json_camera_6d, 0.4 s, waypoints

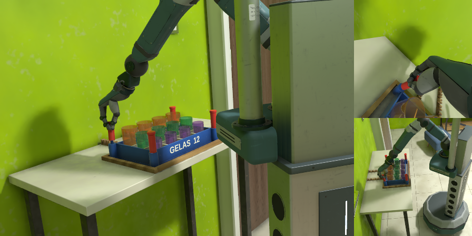R -225 31 1296, 3 99 16, -83 -7 55, 0, tips 13 43 121, 20 47 120, 1 69 127. Base. Camera 411, -8 -97 -22
{"arm": {"position": [-0.225, 0.031, 1.296], "rotation": [-0.558, 0.147, -0.817, -0.830, -0.066, 0.554], "gripper": 0.000, "thumb": [0.013, 0.043, 0.121], "index": [0.020, 0.047, 0.120], "middle": [0.001, 0.069, 0.127]}, "base": [0.000, 0.000, 0.000]}

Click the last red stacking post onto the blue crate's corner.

{"arm": {"position": [-0.226, 0.031, 1.294], "rotation": [-0.557, 0.145, -0.818, -0.830, -0.063, 0.554], "gripper": 0.000, "thumb": [0.022, 0.078, 0.100], "index": [0.019, 0.033, 0.112], "middle": [0.005, 0.040, 0.115]}, "base": [0.000, 0.000, 0.000]}
